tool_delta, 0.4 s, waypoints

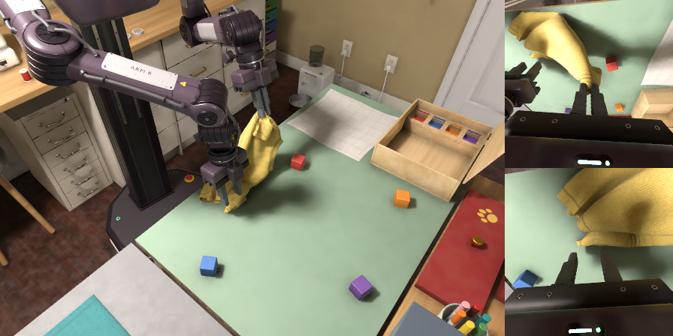R -59 699 582, 10 99 -9, 67 0 74, 36. L 25 564 749, 24 93 -29, 77 0 64, 6. Base. Camera 759, -1 72 70, 100 1 0

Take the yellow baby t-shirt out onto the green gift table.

R514520541500500500501 L500500500500500500501 B500500500
